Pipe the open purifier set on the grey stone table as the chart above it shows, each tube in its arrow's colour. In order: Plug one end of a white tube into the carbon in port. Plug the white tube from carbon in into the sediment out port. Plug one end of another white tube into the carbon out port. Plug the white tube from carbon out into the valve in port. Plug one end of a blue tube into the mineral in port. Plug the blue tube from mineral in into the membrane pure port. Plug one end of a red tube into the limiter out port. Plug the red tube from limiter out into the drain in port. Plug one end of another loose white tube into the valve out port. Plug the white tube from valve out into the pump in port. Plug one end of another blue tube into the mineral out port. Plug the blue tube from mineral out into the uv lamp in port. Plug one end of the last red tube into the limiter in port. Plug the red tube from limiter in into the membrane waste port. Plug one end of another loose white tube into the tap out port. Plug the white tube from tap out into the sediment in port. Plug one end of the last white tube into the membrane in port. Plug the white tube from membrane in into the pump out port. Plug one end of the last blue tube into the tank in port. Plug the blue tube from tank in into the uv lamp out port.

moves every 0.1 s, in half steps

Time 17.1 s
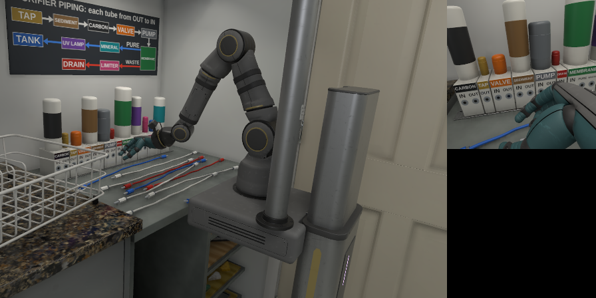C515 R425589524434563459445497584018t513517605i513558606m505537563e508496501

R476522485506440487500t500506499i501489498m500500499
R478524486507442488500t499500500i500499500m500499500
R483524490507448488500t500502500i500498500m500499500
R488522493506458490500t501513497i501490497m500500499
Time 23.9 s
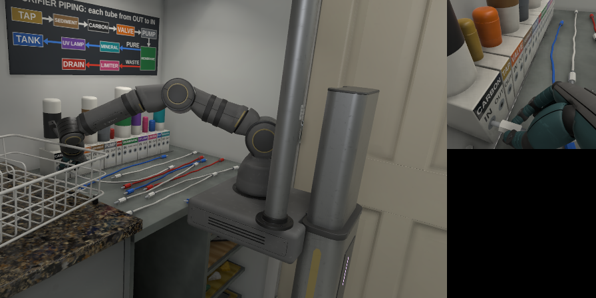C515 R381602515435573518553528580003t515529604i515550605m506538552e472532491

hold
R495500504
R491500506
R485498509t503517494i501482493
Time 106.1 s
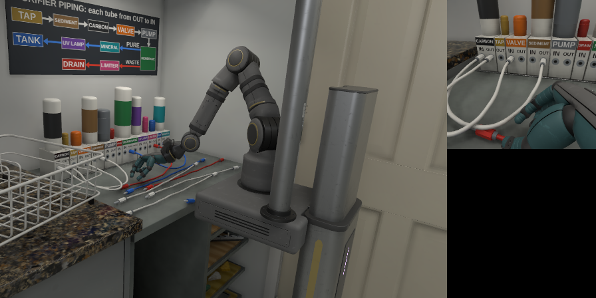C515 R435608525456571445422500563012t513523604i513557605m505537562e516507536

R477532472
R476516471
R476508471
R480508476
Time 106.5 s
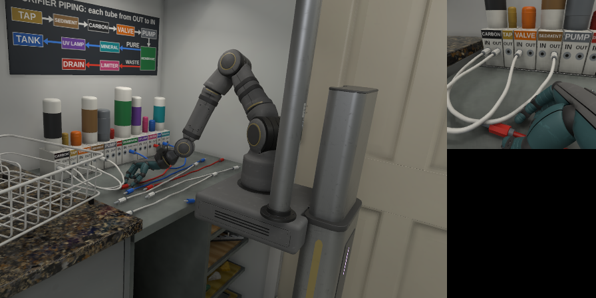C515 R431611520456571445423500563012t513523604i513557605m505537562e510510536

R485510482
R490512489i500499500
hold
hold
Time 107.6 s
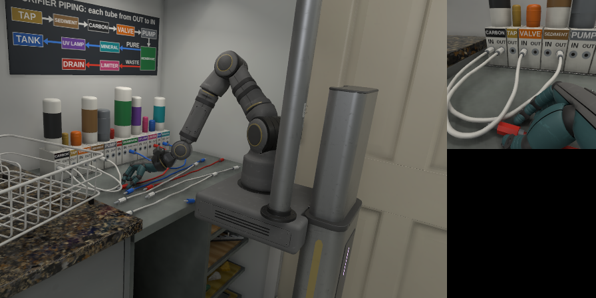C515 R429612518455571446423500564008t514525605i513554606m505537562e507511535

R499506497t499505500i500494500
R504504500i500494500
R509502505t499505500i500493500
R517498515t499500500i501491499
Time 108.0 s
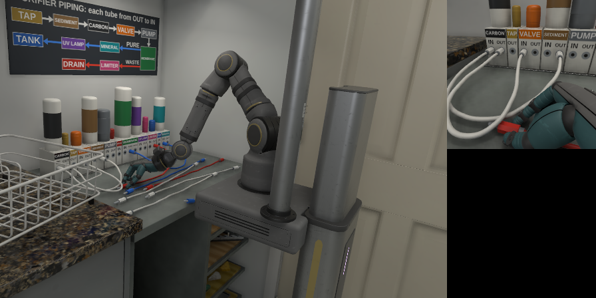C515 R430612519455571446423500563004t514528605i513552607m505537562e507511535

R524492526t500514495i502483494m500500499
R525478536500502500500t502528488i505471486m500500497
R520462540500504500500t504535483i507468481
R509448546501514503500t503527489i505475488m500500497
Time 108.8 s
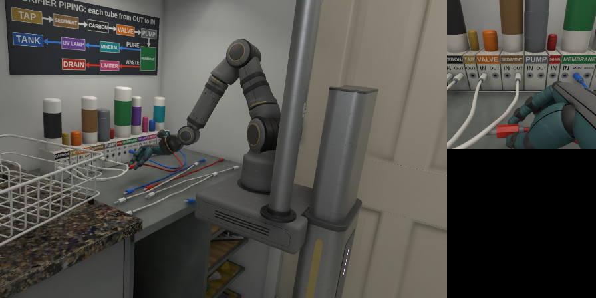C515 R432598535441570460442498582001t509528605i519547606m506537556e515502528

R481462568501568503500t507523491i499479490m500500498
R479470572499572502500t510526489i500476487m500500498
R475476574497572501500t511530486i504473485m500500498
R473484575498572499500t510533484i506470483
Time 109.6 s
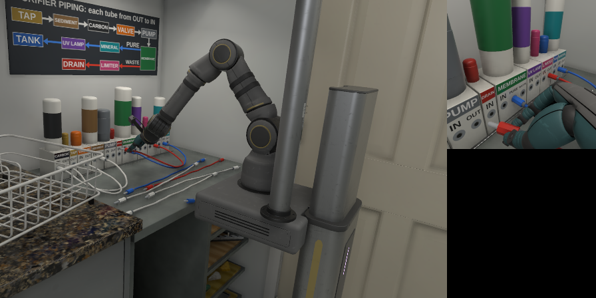C515 R422594561432571516523500597003t514528605i513548606m506538552e502503516

R471536543496564488500e432564519
R478538529495552490500
R483536516496540491500
R490526508498524496500
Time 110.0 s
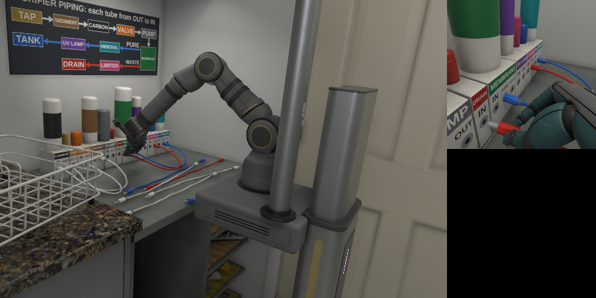C515 R418600567444576533551500586003t514528605i513548606m506538552e492513519

R494516506
Rt504531485i506471484
R499502502t503524490i504478490m500500499
Rt502520493i503482493
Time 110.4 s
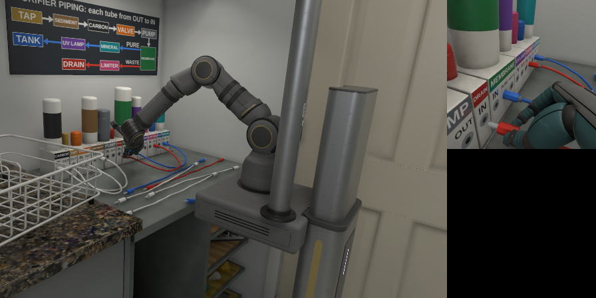C515 R418602567445576534553500585003t513528605i514548606m506538552e489516520

Rt503520493
Ri502481492
hold
Rt506519493i499480491m500500501
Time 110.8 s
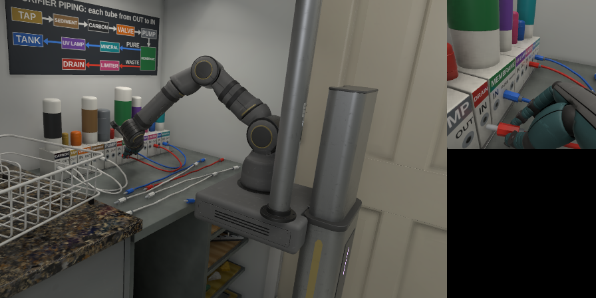C515 R418602567445576534553500585003t512528605i514549606m506538552e489516520

hold
Ri504481492
hold
Rt501520492
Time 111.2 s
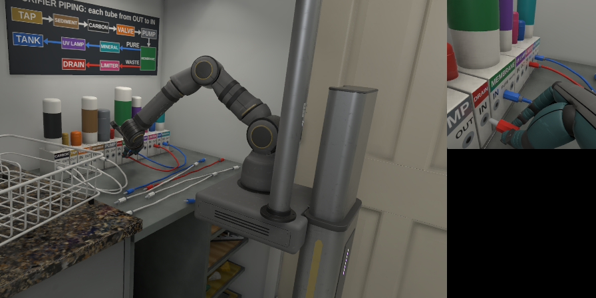C515 R418602567445576534553500585003t517528605i513548606m506538552e489516520

R502500501500502500500
R502500501500506500500t499520493
R501500503500514500500
R499498502500522500500
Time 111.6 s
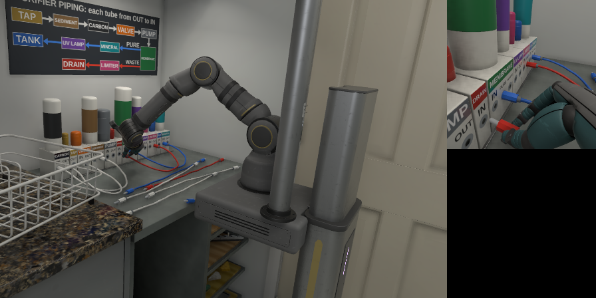C515 R418602567447576537557500582003t516528605i513549606m506538552e489517520

R500500500500526500500t498519493
R500500500500524500500
R502500501498520499500
hold
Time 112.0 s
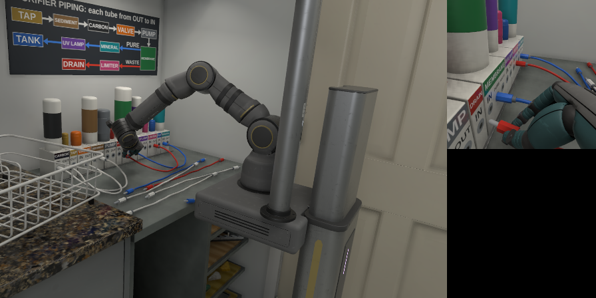C515 R418602567452576544568500573003t515528605i513549606m506538552e486520519

hold
hold
R500498500500496500500
R500498500500490500500
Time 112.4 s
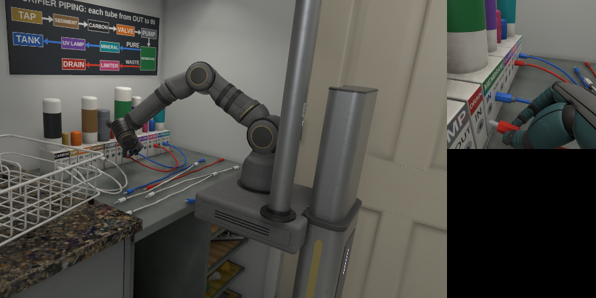C515 R418602567453576544568500573003t515528605i513549606m506538552e486521519

R500496500500482500500t499519493i504480491
R498496499500476500500
R498496499500478500500
R498498499500482500500
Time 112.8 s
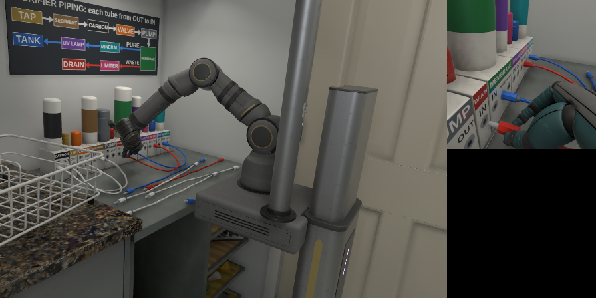C515 R417601567448576538559500581003t513528605i513549606m506538553e488518519

hold
R502498501500494500500
hold
hold
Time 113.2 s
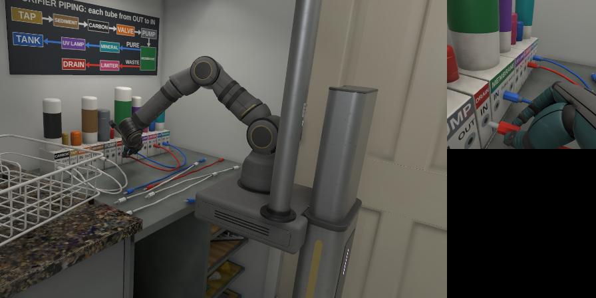C515 R417601567446576536555500583003t513528605i513549606m506538553e489516520

hold
R498500503500502500500
R496500507
R492500509
R492500509500502500500
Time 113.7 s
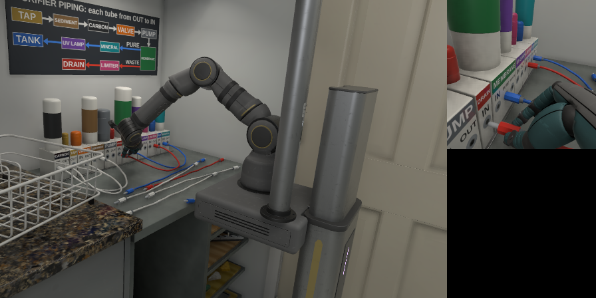C515 R416601567446576536556500583003t513528605i513549606m506538553e488517520

R493500507
R494498506
hold
R498500503
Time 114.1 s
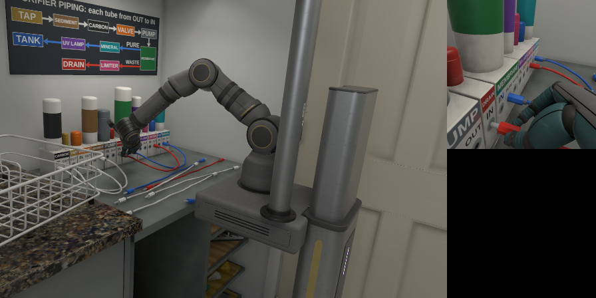C515 R415601568447576536556500583003t512529605i513549606m506538553e488518520

hold
hold
Rt501522492i505476489
Rt502527488i506471485
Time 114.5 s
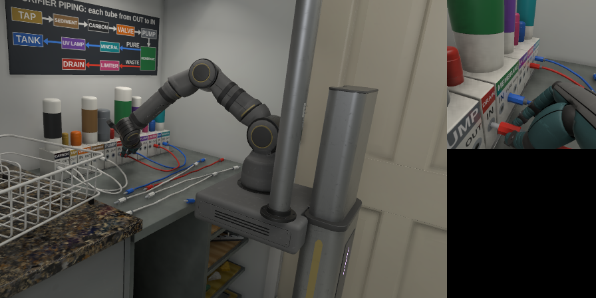C515 R415601569447576537557500582003t512529605i513549606m506538553e488518520

R496500502t503530486i507468483
R492500505500502500500t504533483i507466479
R487500506t505536481i508464477
R482500506
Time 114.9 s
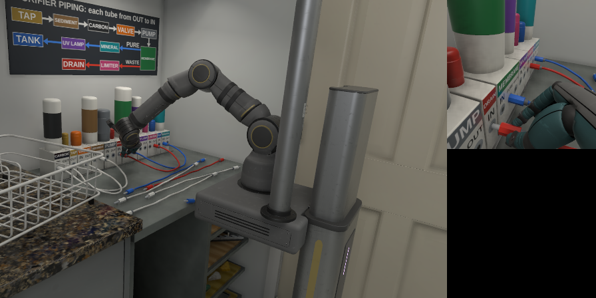C515 R415601569447576537557500582002t510529605i513549606m506538553e487519520

R478500505t507535481
R474500505501498503500
R475502503
R473500502501496503500
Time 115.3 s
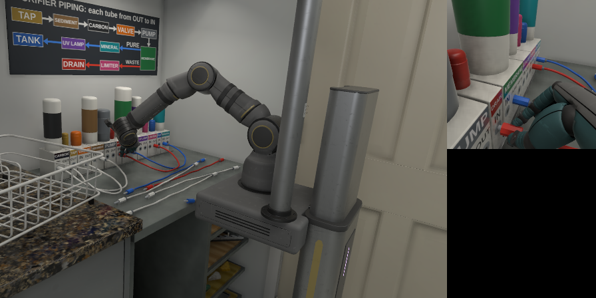C515 R413601570447576538558500581001t509531604i513549606m506538553e486521521

R470502503
R468502502501494503500
R467504501
R471504498
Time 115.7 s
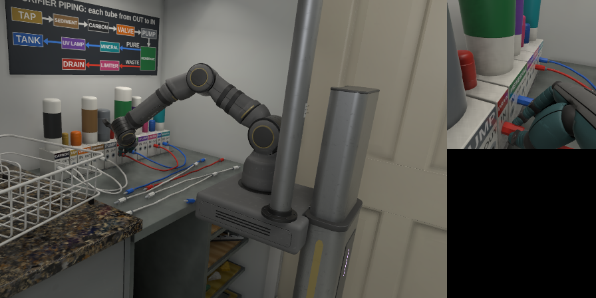C515 R411601570447576538557499582000t509532604i513551606m506538553e485522520

R469502500
R472500499
R480502502498496503500
R491502504499496502500
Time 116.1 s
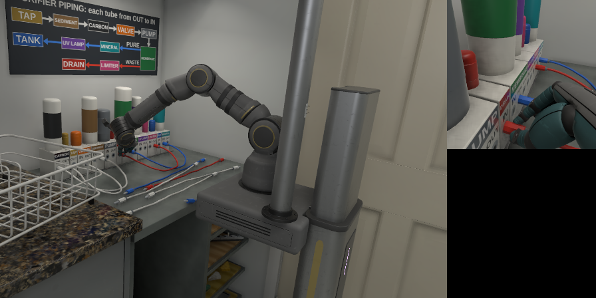C515 R411601570447576538558499582000t508534603i513553607m506538553e485523520

R499502506497498501500
R505504508498500499500
R505502508
hold
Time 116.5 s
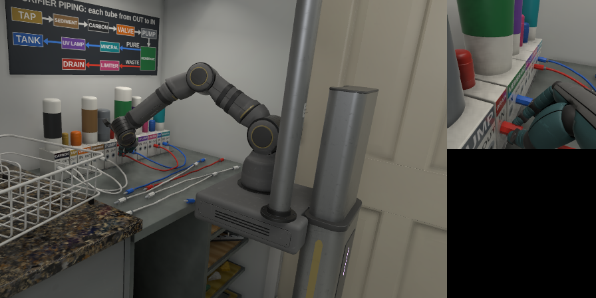C515 R412601570447576538558500581000t511531604i513550606m506538553e486521521

Rt506534480i508464478
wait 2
R498502503t503519492i504481492
R501502503t500501500i500500501
Rt500499500i500501500
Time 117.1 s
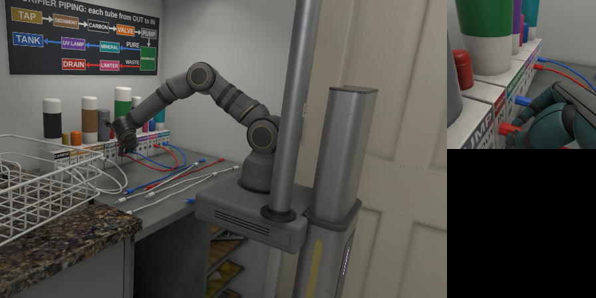C515 R412601570447576537558500582003t511529605i513550606m506538553e486521521

Rt500499500i500501500
R501498503t500499500i500501499
R502490501t500499499i500504499
R507478493500496500500t501494499i499510498m500499504
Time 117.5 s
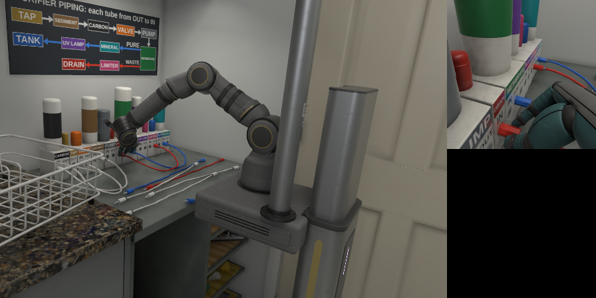C515 R413601570447576537558500582006t510526605i513550607m506538553e486520521

R515464483502492501500t502495499i500511497m500498504
R526456465501482503500t502496500i500505499m500499506
R534456448501470506500t501499500i500499500
R542462432502456508500m500500505
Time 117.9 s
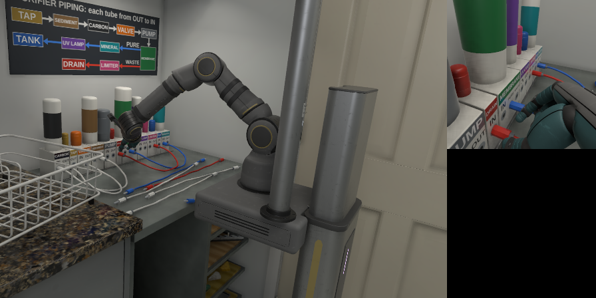C515 R416594565443575533550500587014t512522604i513559605m506537558e492512518

R544470421502444508500t500501500m500500502
R544478414502436508500i500499500m500500502
R543486411503430507500m500500502
R542492409503428507500
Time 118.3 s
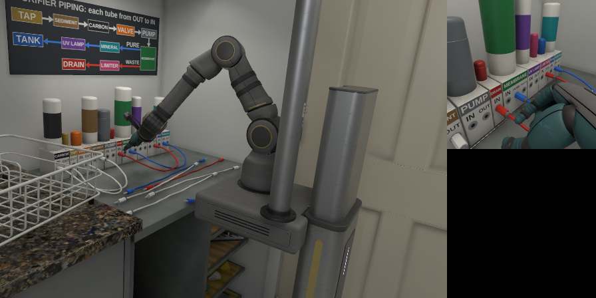C515 R423589550431571511516500599012t512522604i513556605m506536561e505500512

R541498408504426505500
R539502406502426504500
R534504406503424502500
R533506405503424499500
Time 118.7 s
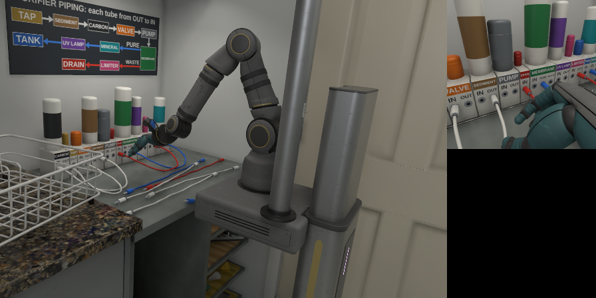C515 R430589533430569482472497596012t512522604i513556605m506536562e514494510

R533506405501424498500
R529508407499426497500
R527510411499426497500
R522514419498430496500
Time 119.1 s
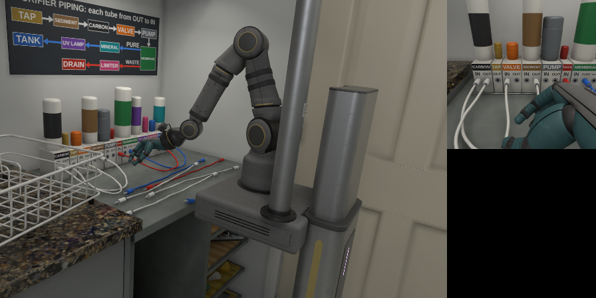C515 R436591515446571455434497575012t512522604i513556605m506536562e519493511

R519516427498438496500
R515516441497450498500
R509516454497462498500
R505514473497478501500
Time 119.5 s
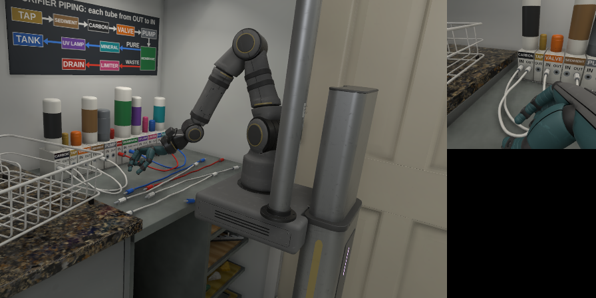C515 R439594503465571439414500550012t512522604i513556605m506536562e518495516

R501512487
R500508496500496500500
R500504500500498500500
hold
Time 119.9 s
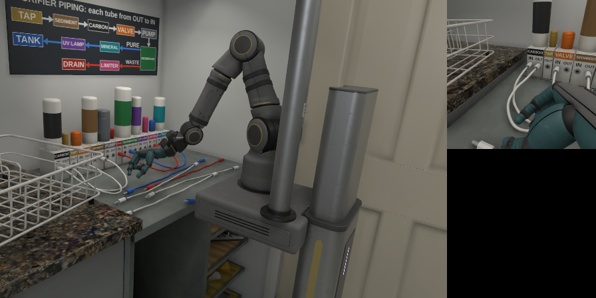C515 R440595501468571437411500546012t512522604i513556605m506536562e517496518

hold
R495512492
R490528482500498500500
R484546469
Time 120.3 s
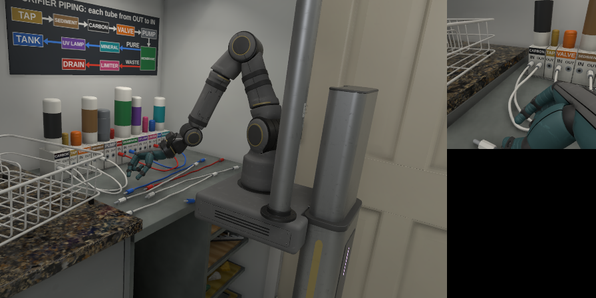C515 R439597500468571437411500546012t512522604i513556605m506536562e515497519

R480556464500496500500
R478558463
R479556466500496500500
R485544474
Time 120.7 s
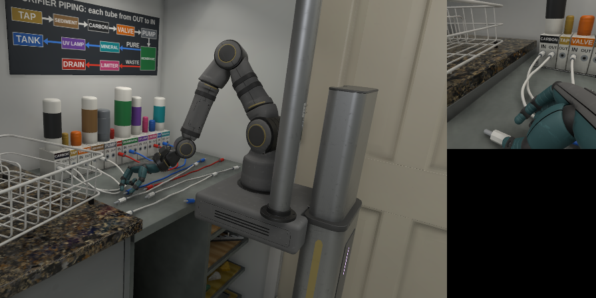C515 R436607494469571436410500544012t512522604i513556605m506536562e505504524

R492534483
R496522491
R497516493
hold
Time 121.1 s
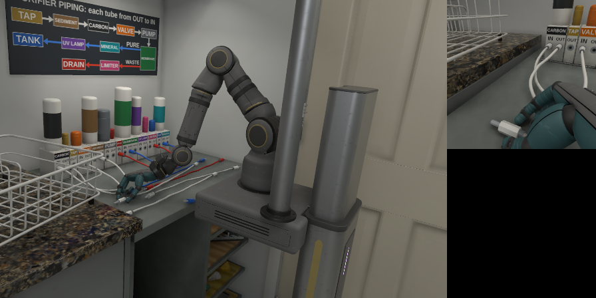C515 R434612491470571436410500543012t512522604i513556605m506536562e500509525

hold
hold
R500504500t500502500i500497500
R498504499t499504500i500495500
hold
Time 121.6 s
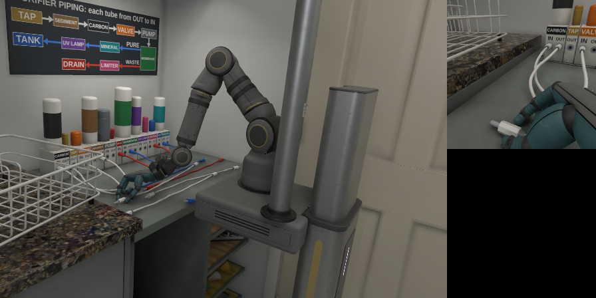C515 R434612491469570436410500543009t513524604i513554606m506536562e499509525

Rt499504500i500494500
R503498499t499504500i500494500
R503490499t499504500i500493500
R501472503500504500500t500505500i501493499
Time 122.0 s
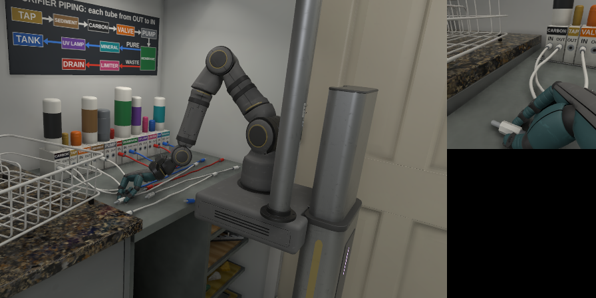C515 R434611491469571436410500543005t513526605i513551607m506536562e500508524

R495454511500510500500t501512496i502486495m500500499
R486440527499524502500t503521492i504479490m500500497
R478436540497538501500t502518493i503483492
R468438556496552502500t502519493i503482493m500500497
